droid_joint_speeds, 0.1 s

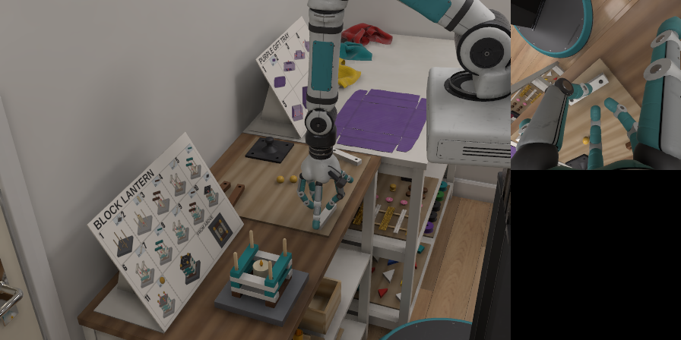R joints -1 49 128 3 3 14, 411 7 78, 0 0 -100, 96 -28 0, 30, tips 0 -23 146, 111 -36 131, 13 18 147, -14 18 147, -113 -37 129. Torso joints 865. Base. Camera 230 1394 1074, 21 -82 -54, -98 -22 -5

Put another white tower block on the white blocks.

[0.24, 0.12, -0.04, -0.18, -0.08, -0.06, 0.81, 0.000, 0.000, 0.000, 0.000, 0.000, 0.000, 0.000, 0.000, 0.000, 0.000, 0.000, 0.000, 0.000, 0.000, 0.000, 0.000, 0.000, 0.000, 0.00]
